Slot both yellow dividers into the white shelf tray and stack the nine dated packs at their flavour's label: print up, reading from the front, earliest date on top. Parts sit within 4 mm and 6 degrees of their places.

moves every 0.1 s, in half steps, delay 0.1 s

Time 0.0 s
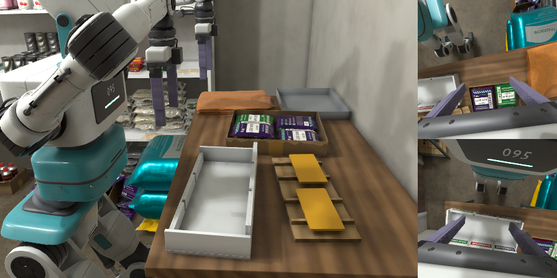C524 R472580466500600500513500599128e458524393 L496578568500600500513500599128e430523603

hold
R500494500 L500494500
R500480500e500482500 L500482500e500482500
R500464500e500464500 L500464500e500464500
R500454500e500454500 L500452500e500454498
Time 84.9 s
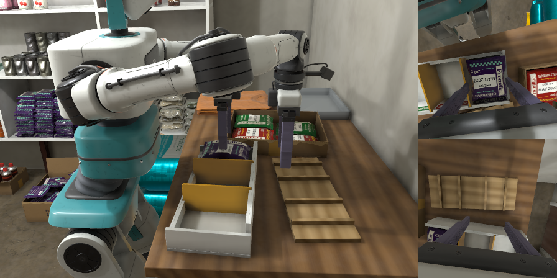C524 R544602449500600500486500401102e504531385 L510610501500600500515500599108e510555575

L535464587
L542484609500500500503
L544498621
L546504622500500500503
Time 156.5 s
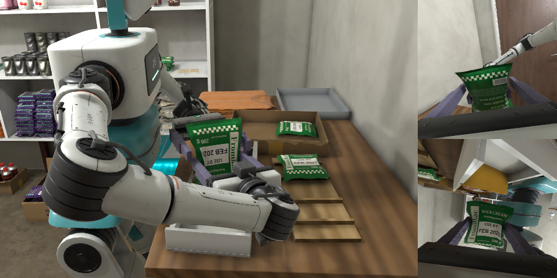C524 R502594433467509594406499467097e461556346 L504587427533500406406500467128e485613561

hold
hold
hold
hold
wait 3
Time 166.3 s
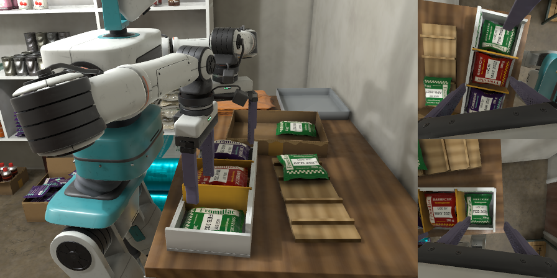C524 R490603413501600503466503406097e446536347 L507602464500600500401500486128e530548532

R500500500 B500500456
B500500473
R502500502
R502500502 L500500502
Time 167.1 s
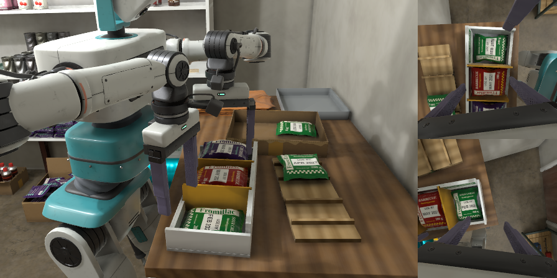C524 R482603407501600503455503411097e435535346 L505602455500600500400500497128e534548523

hold
R487500480 L511500518500482500500
R473498455 L523502537500460500500
R456496429498500500500 L530502551500446500500
R445496408496500502500 L538504559500438500500
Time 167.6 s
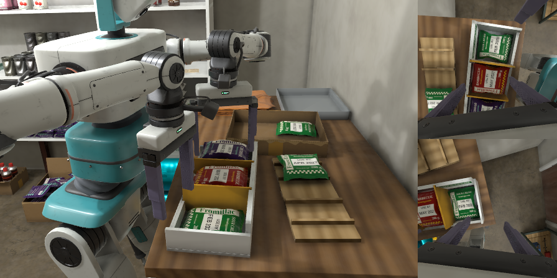C524 R478603400502600503455503411097e422541343 L508602460500600499403500477128e535549532

R439496400 L544504569502428500500
R439496404 L546504576502420500500
R450498424496500502500 L548504578502418500500e487498592
R468498447 L550504578502418500500e481496593
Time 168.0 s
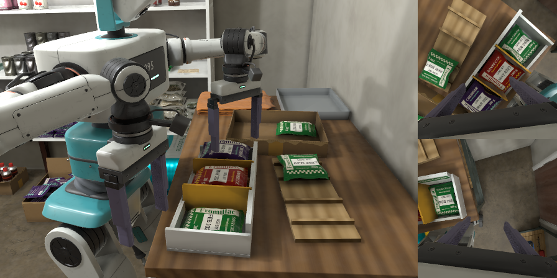C524 R465602379501600502455502411097e398552345 L518603476500600499430500429128e533550551

R485500471 L551504580500418500500e473496587
L549504580502418500500
L548502578502418500500
L550502578502418500497
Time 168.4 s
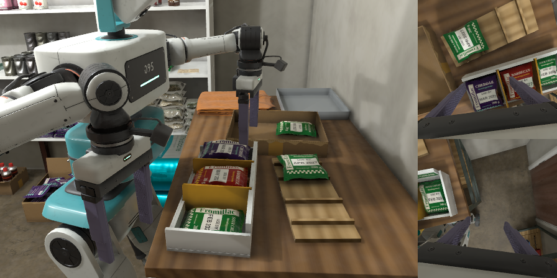C524 R462602374501600500455501410097e395554346 L528604493500600500485500401128e527550569

R500500500 L550504578502418500500
L550506578500418500500
L550506578500418500500
L550504578502418500500e462496547
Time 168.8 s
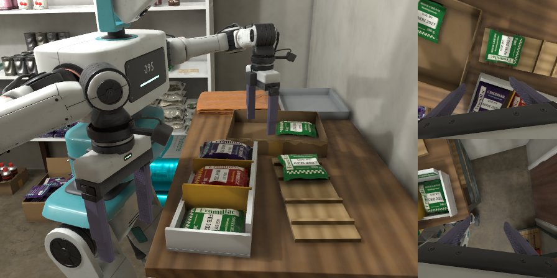C524 R463602374500600500455500410097e395554346 L539605510500600499546499411125e518551583

L550502578502418500500
L550502578502418500500
L547506580502418500500
L550506578502418500500
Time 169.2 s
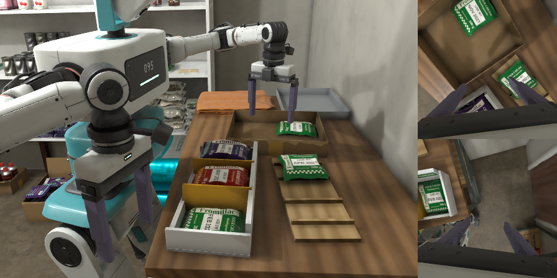C524 R462602374500600500455500410097e395554346 L550606527499600499589500455125e510551591

L550504578502418500500
L550502578502418498500
L547504580502418498500
L548504578500418500500
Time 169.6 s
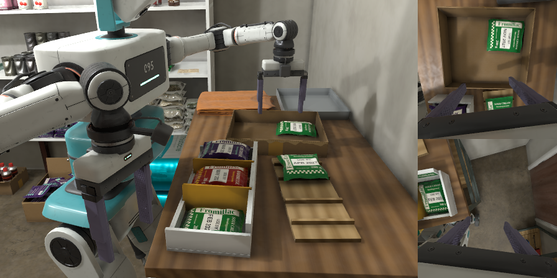C524 R463602374500600500455500410097e395554346 L560607544500600500599500517125e506552595

L550504578500418500500
L550504578502418498500e496494500
L550508578502418498500e502496498
L550512578502420498497e506500494
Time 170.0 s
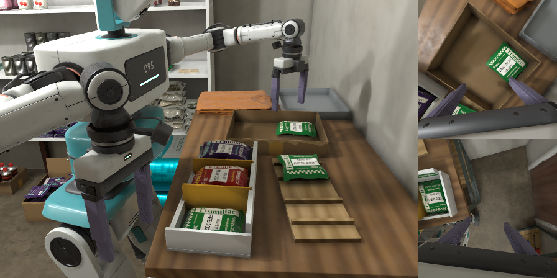C524 R463602374500600500455500410097e395553346 L571608562500600500570501572125e505552596

L548528574502422500500e510504490
L542540567500430500500e512506490
L529546547500452498500
L515544523502476498500
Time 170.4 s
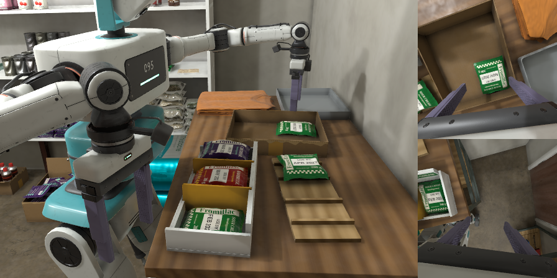C524 R463602374500600500455500410097e395554346 L580614577499600499522501598122e508553594

L506528506502492498500
hold
hold
hold
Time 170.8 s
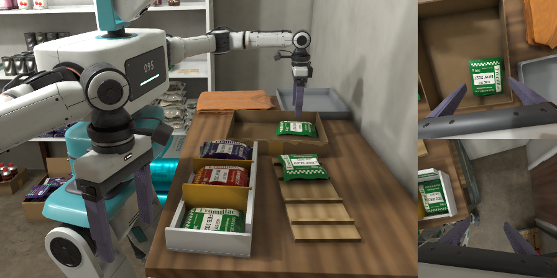C524 R463602374500600500455500410097e395554346 L582619579500600500515500599122e508554593

L500500500500500500500
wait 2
L500520498500504500500
L500544496500508500500
L500562498500508500500
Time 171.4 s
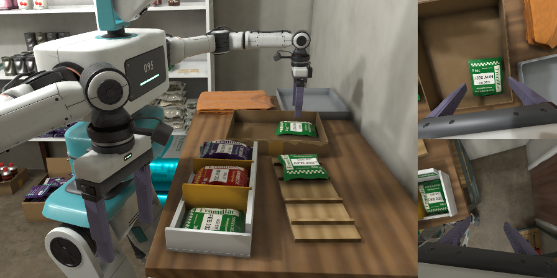C524 R462602374500600500455500410097e395554346 L582622579500600500517500599122e508555593

L500566500
L500556500
L500542500
L500522500
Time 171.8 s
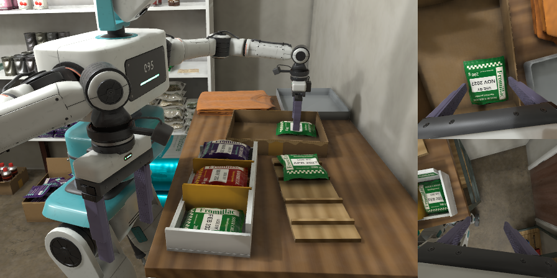C524 R463602374500600500455500410097e395554346 L582635578500600500519500598122e508559593

hold
hold
L500502500500500500490
L500502500500500500490
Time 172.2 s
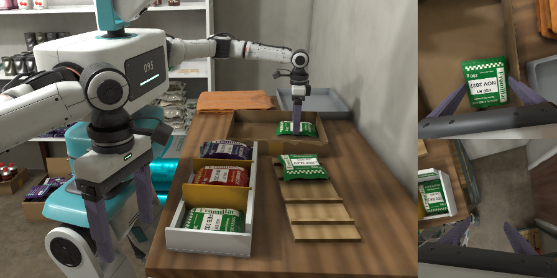C524 R462602374500600500455500410097e395554346 L582637578500600500519500598122e508559593

L500502500500500500490
L500500500500500500490
L500500500500500500490
L500500500500500500490
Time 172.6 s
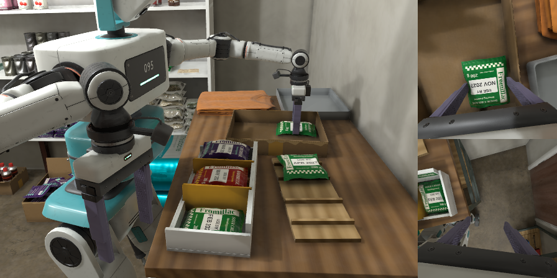C524 R462602374500600500455500410097e395554346 L582637578500600500519500598106e508559593

L500502500500500500495
hold
L500500500
hold
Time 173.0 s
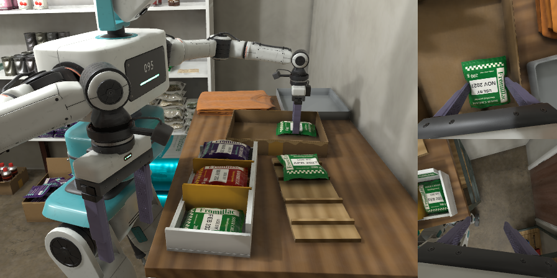C524 R462602374500600500455500410097e395554346 L582637578500600500519500598103e508559593

L500498498
L500496494
L498496492
L498496490
L498496492500500500506
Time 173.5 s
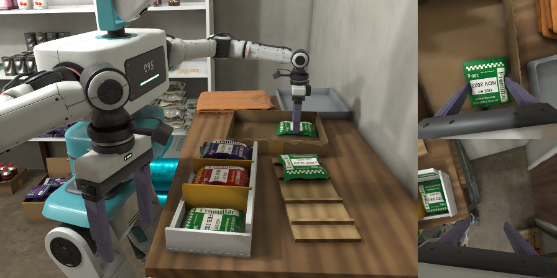C524 R463602374500600500455500410097e395554346 L581636577500600500519500598103e508559593

L500492494
L500492498500500500524
hold
hold
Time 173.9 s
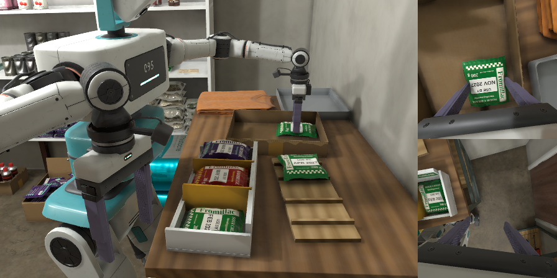C524 R463602374500600500455500410097e395554346 L581635576500600500519500598101e508558593

L500500500
hold
hold
hold
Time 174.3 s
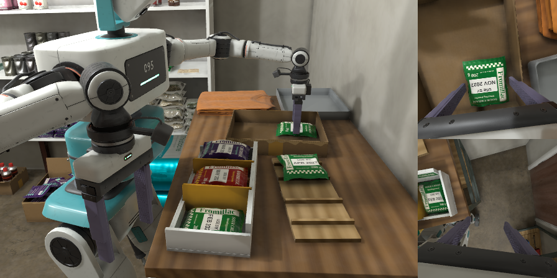C524 R463602374500600500455500410097e395554346 L581635576500600500519500598126e508558593

hold
L500508500
L500518498
L500522498
L500518500
L500510500
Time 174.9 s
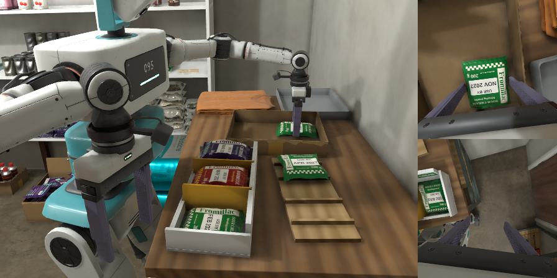C524 R463602374500600500455500410097e395554346 L581638576500600500519500598126e509560592

L500504500
hold
L500500502500500500490
L500500502500500500490
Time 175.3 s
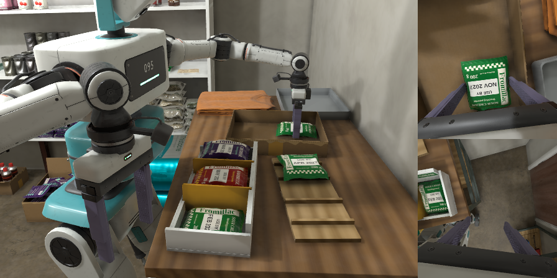C524 R463602374500600500455500410097e395554346 L581639576500600500520500598126e509560592

L500500500500500500469
hold
hold
hold
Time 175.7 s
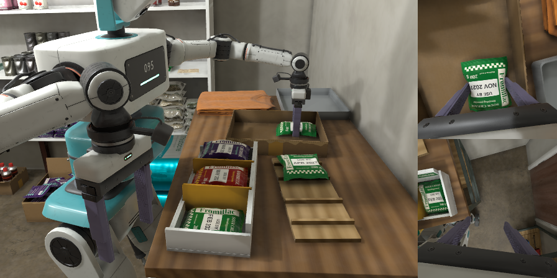C524 R463602374500600500455500410097e395554346 L581639576500600500520500598099e509560592

L500500500
L500500500500500500496
hold
hold
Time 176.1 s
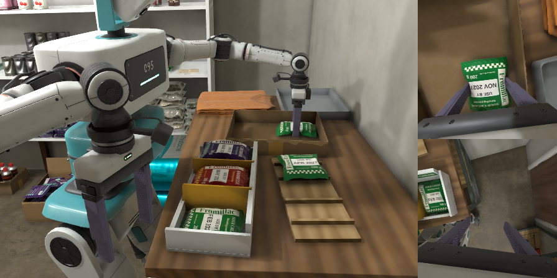C524 R463602374500600500455500410097e395554346 L581639576500600500520500598098e509560592

hold
hold
L500476500
L500446500
L500412500e498470506
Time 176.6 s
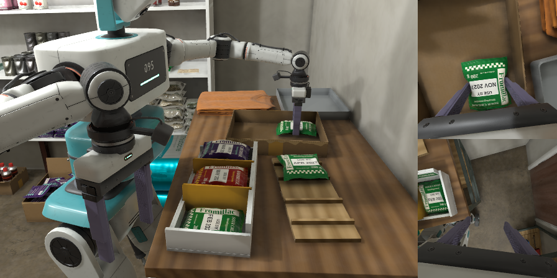C524 R463602374500600500455500410097e395554346 L581634576500600500519500598098e508558593

L498390496
L489394480
L475416457
L458444425
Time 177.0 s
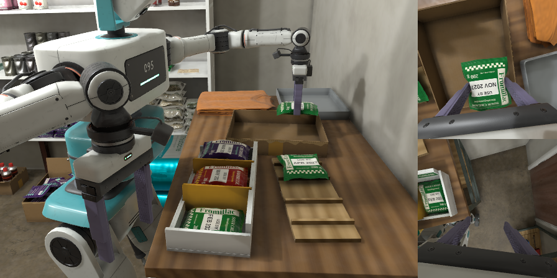C524 R463602374500600500455500410097e395554346 L579613571501600500519499598098e507553594

L443468398
L436486386498498502500
L432496382e508496492
Re502502500 L432502382e519494485
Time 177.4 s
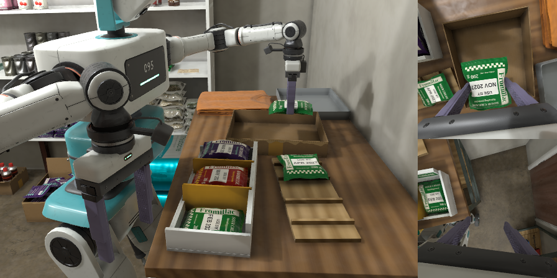C524 R463602374500600500455500410097e395553346 L566608548501600501518499598098e507552594

L434502380
L434502382
L434500382
L434502382498498502500
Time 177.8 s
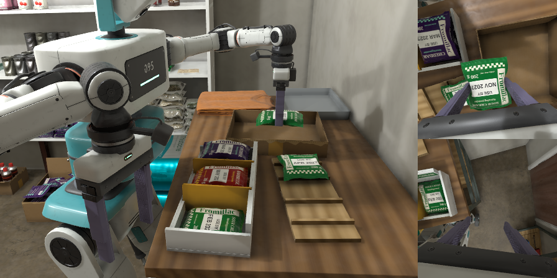C524 R463602374500600500455500410097e395554346 L551609523501600501518499598098e514552587

L434502380e552496434
L434502382e552494426
L434500384e551494416
L434500384e549496402
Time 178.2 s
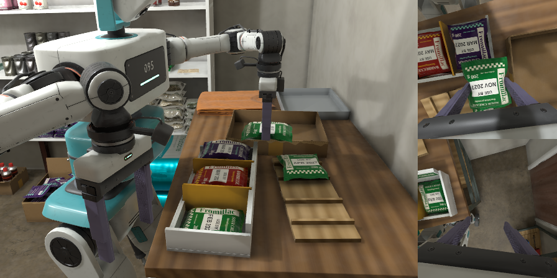C524 R463602374500600500455500410097e395554346 L537609497500600501518499598098e526551571

Re502500500 L434500382e543494393
L434500382498498500500e536496387
L434500384e526498381
L436498384e514490374
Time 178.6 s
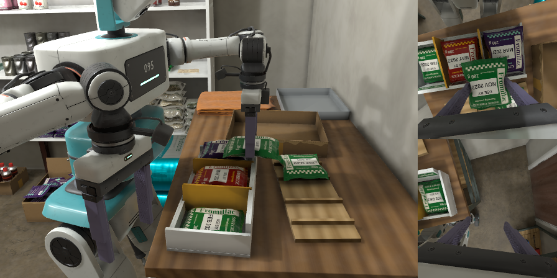C524 R463602374500600500455500410097e395554346 L523609471500600501517499599098e534550545

L436500384
L434500384498500502500
L436500386
L439500394498498500500
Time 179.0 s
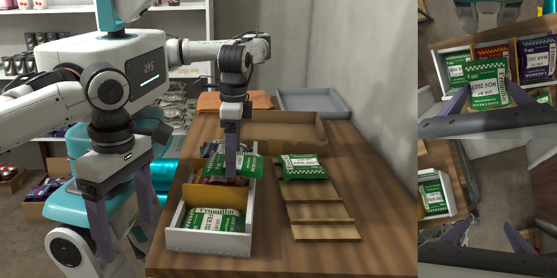C524 R463602374500600500455500410097e395554346 L509610446500600501516499599098e533549517

L447500404
L456498423
L468498441
L483498467
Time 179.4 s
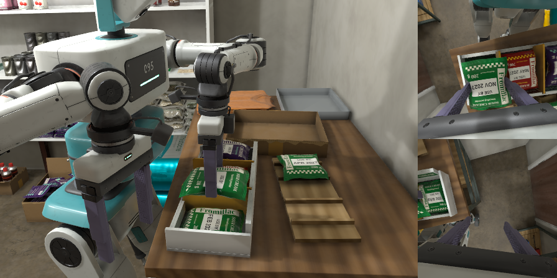C524 R463602374500600500455500410097e395554346 L499610429500600501515499599098e526548498

L496500490
hold
hold
hold
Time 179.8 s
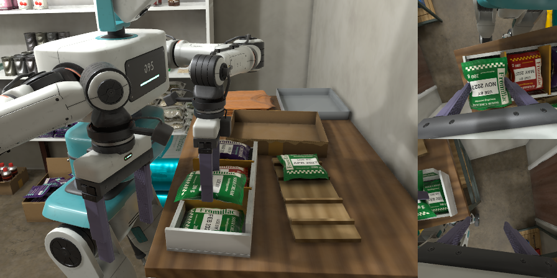C524 R463602374500600500455500410097e395554346 L498610427500600500516500599098e526549497

hold
L500498500
L500508500500500500490
L498528498e500506500
L498552498
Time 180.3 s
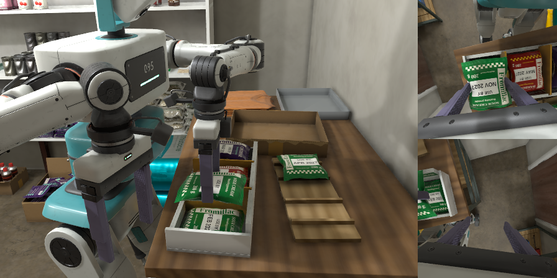C524 R462602374500600500455500410097e395554346 L498613427500600500516500599098e526549497

L498570498
L498572500
L500558500
L500536500500500500522
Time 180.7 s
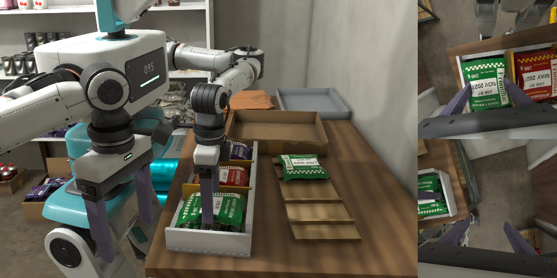C524 R463602374500600500455500410097e395554346 L498627427500600500516500599091e525557497

L500516500
hold
hold
hold
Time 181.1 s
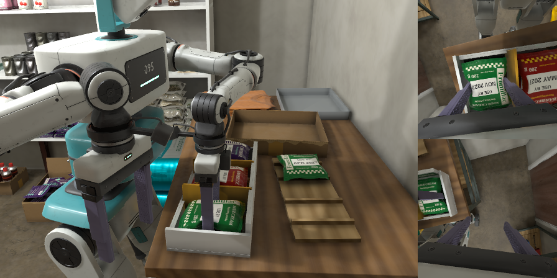C524 R463602374500600500455500410097e396554346 L498629427500600500516500599112e525558497

hold
hold
hold
hold
